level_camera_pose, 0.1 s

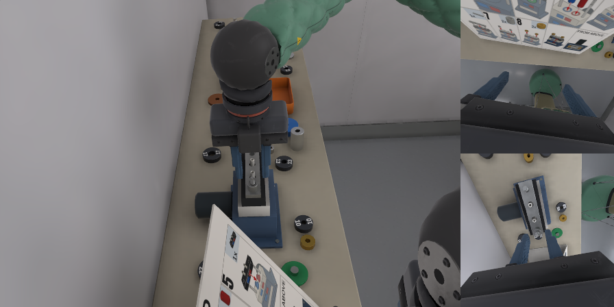R 1 460 461, 1 100 0, 100 -1 -2, 32. L 134 400 116, 0 100 0, 17 0 99, 110. Camera 633, -5 67 74, 100 8 0
R500615365501600500600499498032 L534600279500600500517500599110

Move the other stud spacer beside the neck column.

R500620365501600500600499498032
